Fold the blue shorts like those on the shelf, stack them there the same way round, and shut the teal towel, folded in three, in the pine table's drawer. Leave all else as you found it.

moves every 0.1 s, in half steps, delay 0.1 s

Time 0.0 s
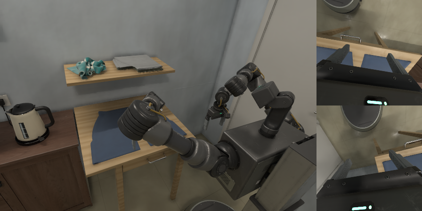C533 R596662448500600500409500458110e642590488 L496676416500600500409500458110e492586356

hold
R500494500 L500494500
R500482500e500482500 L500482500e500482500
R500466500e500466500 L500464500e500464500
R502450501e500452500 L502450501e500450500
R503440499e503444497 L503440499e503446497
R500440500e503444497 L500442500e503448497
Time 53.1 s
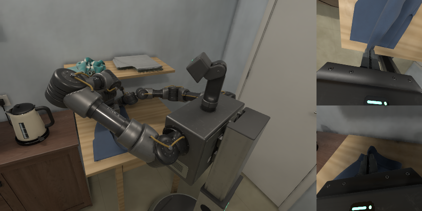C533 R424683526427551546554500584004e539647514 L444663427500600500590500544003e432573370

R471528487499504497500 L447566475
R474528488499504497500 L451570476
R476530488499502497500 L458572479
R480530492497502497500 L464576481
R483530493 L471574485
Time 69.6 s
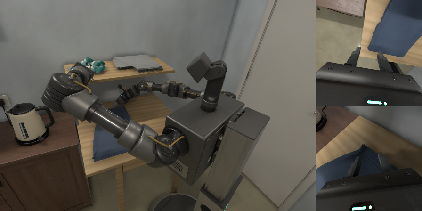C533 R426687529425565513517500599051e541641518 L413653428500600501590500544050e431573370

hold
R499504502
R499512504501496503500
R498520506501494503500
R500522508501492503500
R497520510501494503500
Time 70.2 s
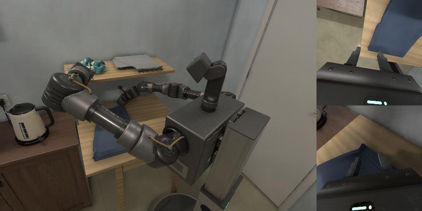C533 R426690530424564511514500599051e541642518 L413653428500600500590500544050e431573370

R497520510501494504500
R498520508501494504500
R500522508501494504500
R500518506499494502500
hold
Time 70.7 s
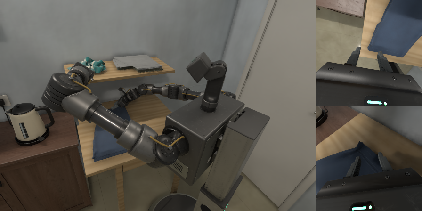C533 R425695532421561507509500600051e541645517 L413653428500600500590500544050e431573370

hold
hold
hold
L500504500
Re500510500 L500510500e501510503
Re501514504 L500520500e502520501
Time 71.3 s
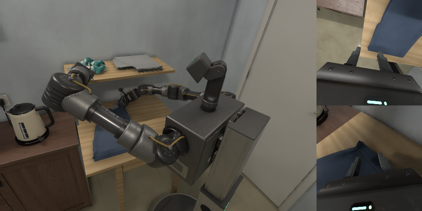C533 R425695532421561507508500600051e541645517 L413654428500600500590500544050e431574370

R500500500e502518507 L500528500e502530501
Re501516509 L500534500e500536500
Re501518509 L500540500e500540500
Re501520509 L501544498e500544500
Re500520508 L500544500e502544501
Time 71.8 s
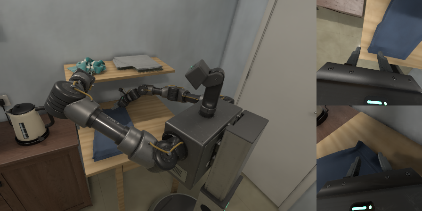C533 R425695532421561507508500600051e542650519 L413663428500600500590500544050e431583370

Re500520506 L502542501e502542501
Re498518506 L502538501e499540502
Re499516504 L500534500e500536500
Re499512502 L500528500e500530500
R500500500 L500522500e500520500
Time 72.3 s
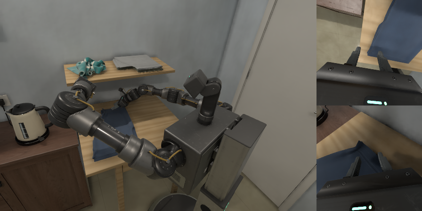C533 R425695532421561507508500600051e541654520 L413672428500600500590500544050e431592370

R500500500 Le500510500
hold
hold
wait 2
R503500503 B500500501
R505500504500502500500 L499500496 B500500503
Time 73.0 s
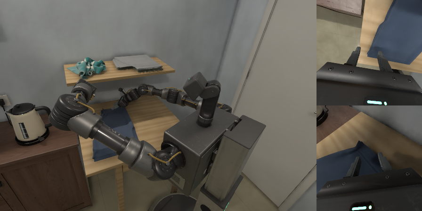C533 R425695532421561506508500600051e541654520 L413673428500600500590500544050e431593370

R508500507 L499500491500498500500 B500500506
R510500507 L496500486 B500500510
R513500512500502500500 L495500482500496500500 B500500514
R516500515500504500500 L496500480 B500500516
R523500522500506500500 L495500482500496500500 B500500518
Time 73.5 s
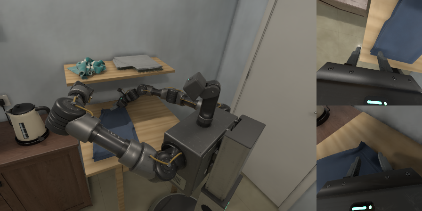C533 R422695529421562505507500600051e539655521 L411673419500600500587500550050e432593362

R530500530500506500500 L498500485 B500500520
R537500537500506500500 L500500487 B500500522
R541500542500508500500 L499500489500498500500 B500500523
R545498543500508500500 L499500491 B500500523
R548500546500510500500 L498500493 B500500524
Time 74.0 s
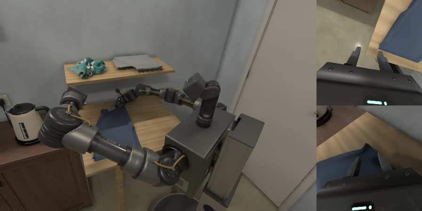C533 R420695526421561504505500600051e537656525 L409673404500600501582500558050e434594348

R550500549500510500500 B500500523
R550502549500510500500 B500500523
R548500548500510500500 L501500503 B500500521
R548500548500510500500 L501500504 B500500520
R545500545500508500500 L502500507 B500500518
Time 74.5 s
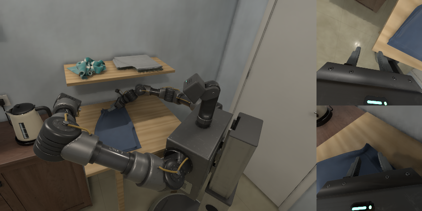C533 R420695526421561504505500600051e537658530 L408673391500600501577500564050e438594337

R543500543500508500500 L501498509 B500500516
R539500537500506500500 L500498513500502500500 B500500513
R535500536500506500500 L500500515 B500500510
R528500530500506500500 L501500517500504500500 B500500506
R522500524500506500500 L501500517 B500500503
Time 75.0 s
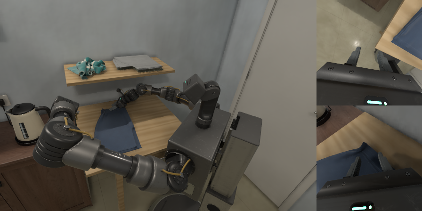C533 R423695529421561505506500600051e539658534 L409673387500600501575500566050e440594334

R519500519 L500500519499504502500
R515500513500502500500 L502500515
R512500510500502500500 L501500511500502500500
R506500506 L500500506
hold
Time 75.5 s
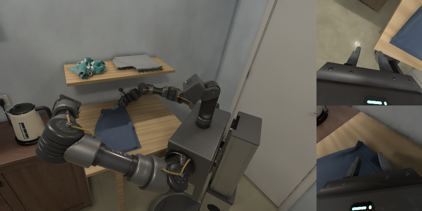C533 R426695532421561507509500600051e542659536 L409673390500600500576500565050e440593337

hold
hold
R497500501500496500505
R495500503499490497500
R491500503497482495500
R488500505498476493500
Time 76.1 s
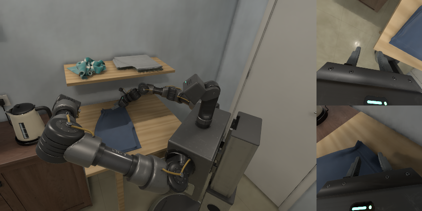C533 R425695533422562504505500600051e541657536 L409673390500600500576500565050e440593337

R486504504496470492500
R488506505497468491500
R491508503497466491500
R492508504497468491500
R495510503495476494500
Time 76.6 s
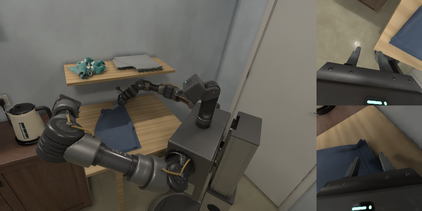C533 R422697534428567483480503598056e531650531 L408673390500600500576500565050e440593337

R497510501497484497500
R502516501
R502518501
R500518500
R500514500
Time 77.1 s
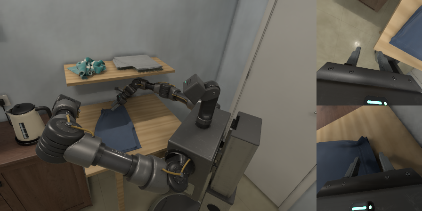C533 R422700534431568475471506595056e527649528 L409673390500600500576500565050e440593337

hold
hold
hold
hold
R500502500
R500504500
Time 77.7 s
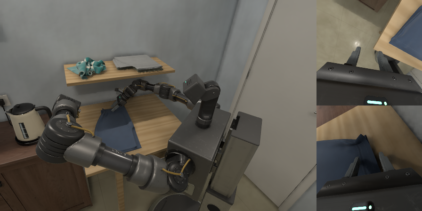C533 R422701534431568475471505595056e527649527 L408673390500600500576500565050e440593337

R500506500
R500506500
R500506500
R500506500
R501506498500500500493
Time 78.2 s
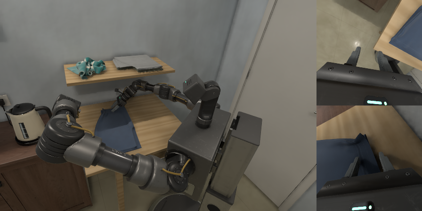C533 R422702534431568475471505595056e527650527 L409673390500600500576500565050e440593337

R501504496
R502504494501500498486
R502504492
R503504490501498498479
R503504490
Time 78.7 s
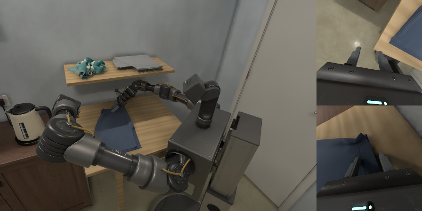C533 R422703533432569475470506595043e527650528 L409673390500600500576500565050e440593337

R502504492500500500490
R502506492500500500492
R502506492500500500490
R502506492501500498493
R502508492501500498490
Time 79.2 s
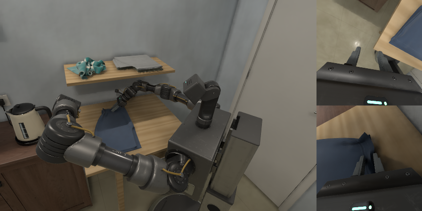C533 R422702531431568475470505595022e529651529 L409673390500600500576500565050e440593337

R503508490
R504508493500500500492
R504506493
R504508493
R503508490
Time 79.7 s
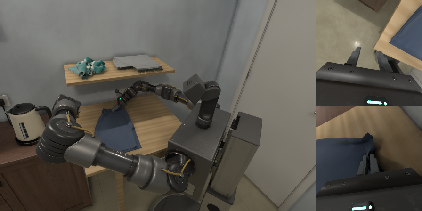C533 R423702529431568475470505595008e531653530 L409673390500600500576500565050e440593337

hold
R502506494
hold
hold
R501506498501500498500
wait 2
R501504498
R501502498
R501500498499500502500
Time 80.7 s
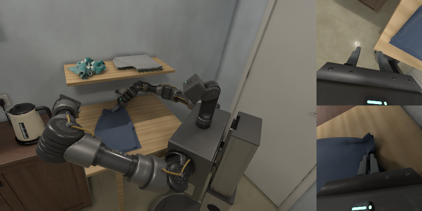C533 R423702529431568475470505595008e531653530 L409673390500600500576500565050e440593337

R501496496501502504500
R502490494500504508500
R502480492500504513500
R504470489502504515500
R506466487501506517500
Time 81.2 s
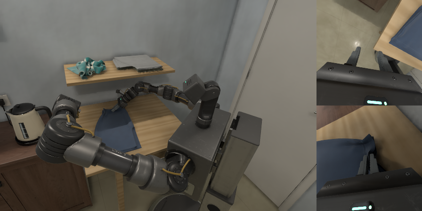C533 R424700527427564477472503596006e537656534 L408673390500600500576500565050e440593337

R508462481498506518500
R511462478498506518500
R513460473498504518500
R514460467497504516500
R518460462497504518500
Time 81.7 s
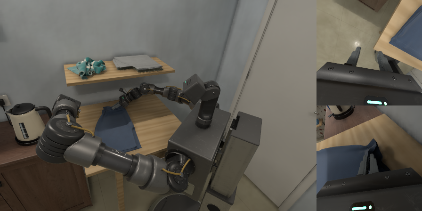C533 R426691523417553480477500597006e546661538 L408673390500600500576500565050e440593337

R520460456497504518500
R521462452497504518500
R521462452495504515500
R522462448496502511500
R522466448498502508500
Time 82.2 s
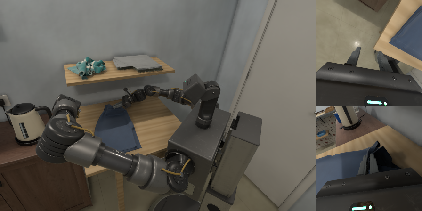C533 R431682512411541482480500598006e554665540 L409673390500600500576500565050e440593337

R515476465
R507490483
hold
hold
hold
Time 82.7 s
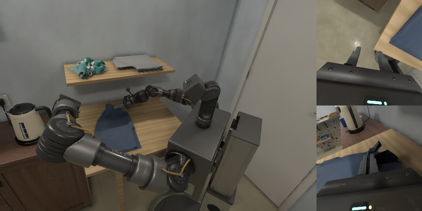C533 R434678506409539482481501598006e554665540 L408673390500600500576500565050e440593337

hold
hold
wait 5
R512486476501500503500
R523472453500500506500
R533462435500500506500
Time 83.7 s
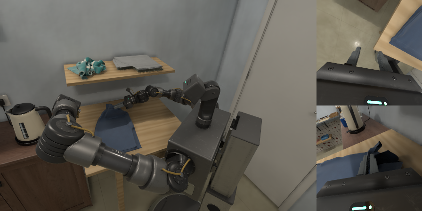C533 R436676503409537482481500598006e555665541 L408674390500600500576500565050e440593337

R532466430
R530468432499500504500
R530470432499500504500
R528472436
R528472436500498500500
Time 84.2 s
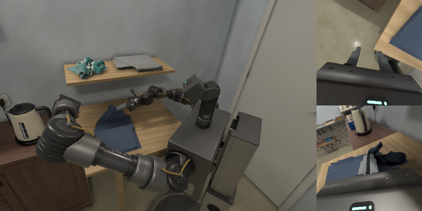C533 R444668487408534482481500598006e553663540 L408674390500600500576500565050e440593337

R527476441501498498500
R523478446
R517482457501498498500
R514486469
hold
